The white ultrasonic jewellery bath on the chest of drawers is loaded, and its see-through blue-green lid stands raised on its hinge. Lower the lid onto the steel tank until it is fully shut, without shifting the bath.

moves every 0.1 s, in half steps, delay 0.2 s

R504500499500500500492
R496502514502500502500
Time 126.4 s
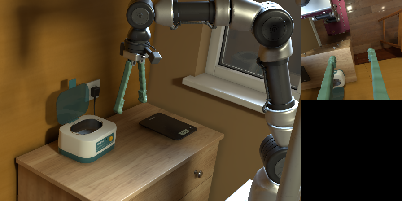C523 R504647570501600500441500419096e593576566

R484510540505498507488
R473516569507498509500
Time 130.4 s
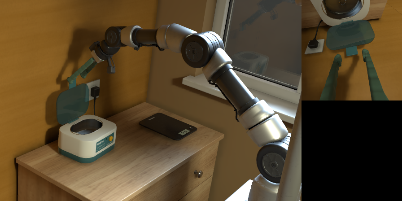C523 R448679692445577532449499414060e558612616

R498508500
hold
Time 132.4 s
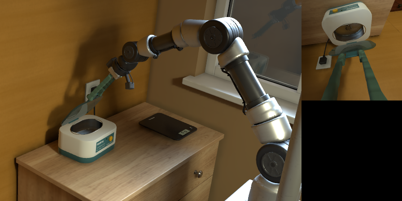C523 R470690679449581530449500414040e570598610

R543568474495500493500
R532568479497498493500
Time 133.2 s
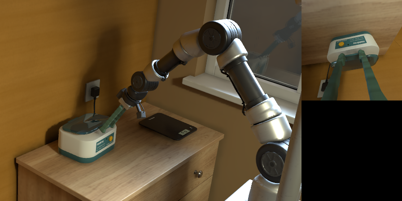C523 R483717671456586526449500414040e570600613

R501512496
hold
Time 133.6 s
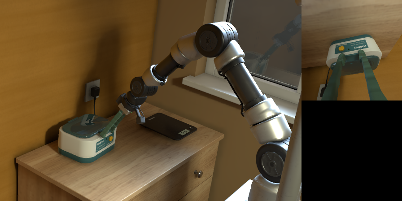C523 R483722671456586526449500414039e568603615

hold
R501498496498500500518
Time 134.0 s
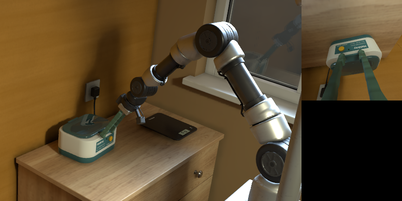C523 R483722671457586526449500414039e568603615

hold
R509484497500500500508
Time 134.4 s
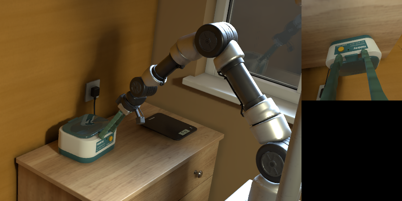C523 R483722671457587526449500414062e567603615

R536424477
R538418478500500500511
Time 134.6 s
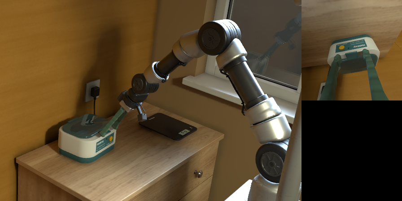C523 R485717670457587526449500414070e569601613

R536416479
R531418481500500500509
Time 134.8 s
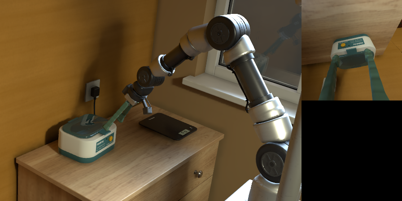C523 R489708667457586526449500414081e574595609

R531426483
R522446487
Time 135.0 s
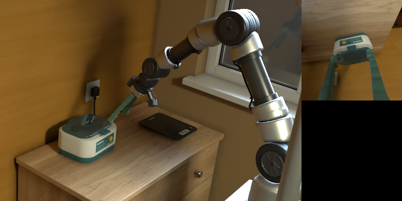C523 R493699665457586526449500414092e580590605

R511474494
hold
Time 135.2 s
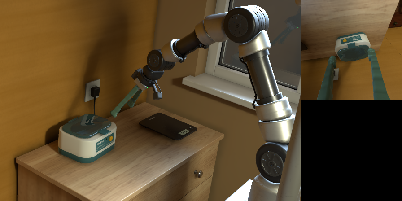C523 R496692664457586526449500414096e585585600

hold
hold
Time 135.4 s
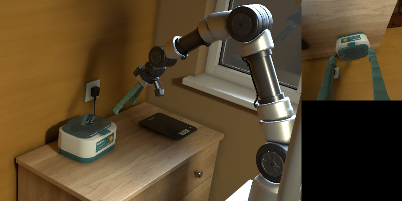C523 R496690663457586526449500414096e587584599

hold
hold
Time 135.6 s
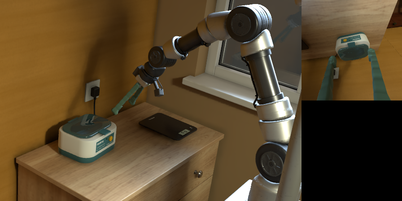C523 R496690663457586526449500414096e587584599

hold
R504498499
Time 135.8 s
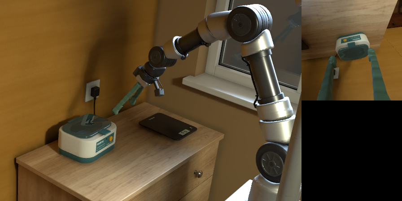C523 R496690663457586526449500414096e587584599

hold
hold
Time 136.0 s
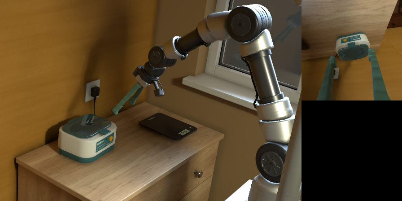C523 R496690663457586526449500414096e587584599

hold
hold
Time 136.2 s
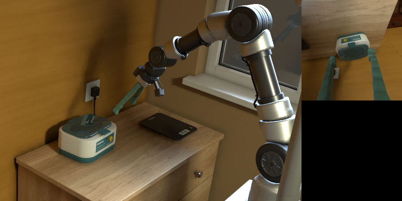C523 R496690663457586526449500414096e587584599

hold
hold
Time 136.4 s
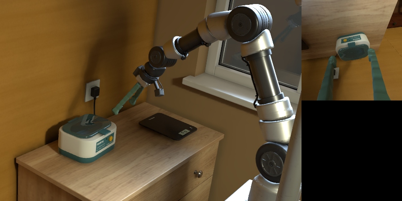C523 R496690663457586526449500414096e587584599

hold
hold
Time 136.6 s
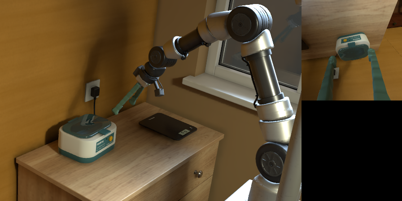C523 R496690663457586526449500414096e587584599

hold
hold
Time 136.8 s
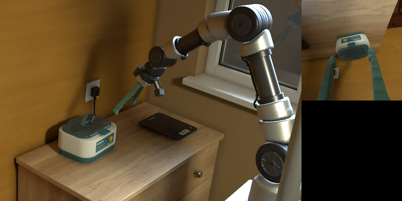C523 R496690663457586526449500414096e587584599

hold
hold
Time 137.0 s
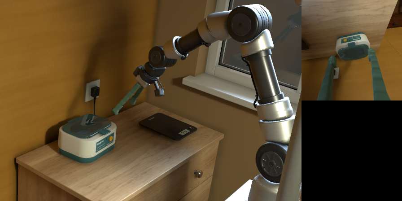C523 R496690663457586526449500414096e587584599

hold
hold
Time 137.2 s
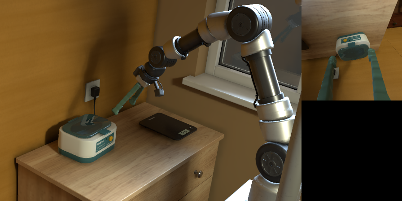C523 R496690663457586526449500414096e587584599

hold
hold
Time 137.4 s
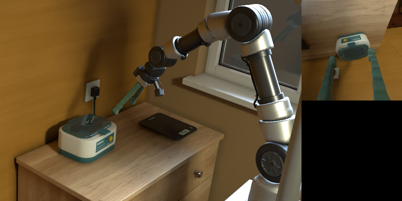C523 R496690663457586526449500414096e587584599

done
